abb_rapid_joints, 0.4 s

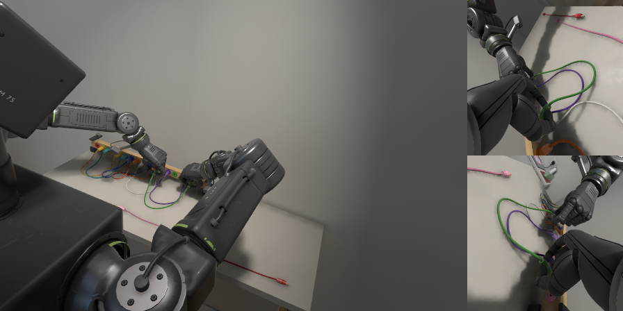R joints 103 10 -142 64 16 29 69, 630 4 33, 28 15 -95, 1 99 16, 2, tips 15 28 90, 15 47 91, 6 38 53, -9 36 47, -18 35 43. L joints 89 38 -101 78 118 -46 -64, 603 119 52, 22 1 -98, -5 100 0, 2, tips 15 -27 90, 16 -46 91, 6 -37 53, -9 -36 47, -19 -35 43. Torso joints 639. Base. Camera -112 -333 647, 84 23 -50, 35 -92 16
T_ROB_R: MoveAbsJ [102.8,9.7,-141.9,64.3,15.7,29.4,68.7], vmax, fine, tool0;
T_ROB_R: g_MoveTo 1.6;
T_ROB_R: Set_thumb [14.9,28.2,89.8];
T_ROB_R: Set_index [15.4,47.3,91.4];
T_ROB_R: Set_middle [5.6,37.5,53.1];
T_ROB_R: Set_ring [-8.7,35.8,47.3];
T_ROB_R: Set_little [-18.4,35.2,43.2];
T_ROB_L: MoveAbsJ [88.9,37.7,-101.1,77.8,117.7,-46.4,-64.3], vmax, fine, tool0;
T_ROB_L: g_MoveTo 1.9;
T_ROB_L: Set_thumb [15.1,-27.5,90.4];
T_ROB_L: Set_index [15.6,-46.4,91.2];
T_ROB_L: Set_middle [5.6,-37.5,53.2];
T_ROB_L: Set_ring [-8.6,-36.0,47.1];
T_ROB_L: Set_little [-18.5,-35.1,42.7];
Set_torso [639.2];
Set_base [0.0,0.0,0.0];

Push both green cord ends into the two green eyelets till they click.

T_ROB_R: MoveAbsJ [101.9,9.7,-141.3,62.8,14.3,30.5,68.9], vmax, fine, tool0;
T_ROB_R: g_MoveTo 0.0;
T_ROB_R: Set_thumb [14.9,31.2,88.8];
T_ROB_R: Set_index [16.4,44.3,89.4];
T_ROB_R: Set_middle [5.6,37.7,53.6];
T_ROB_R: Set_ring [-8.7,36.0,47.0];
T_ROB_R: Set_little [-18.1,35.2,43.3];
T_ROB_L: MoveAbsJ [88.2,37.1,-100.6,76.4,118.4,-47.2,-66.3], vmax, fine, tool0;
T_ROB_L: g_MoveTo 0.0;
T_ROB_L: Set_thumb [15.1,-30.4,89.4];
T_ROB_L: Set_index [16.6,-42.4,89.2];
T_ROB_L: Set_middle [5.6,-37.5,53.1];
T_ROB_L: Set_ring [-8.6,-36.0,48.1];
T_ROB_L: Set_little [-18.0,-35.3,43.3];
Set_base [-0.1,0.1,0.0];
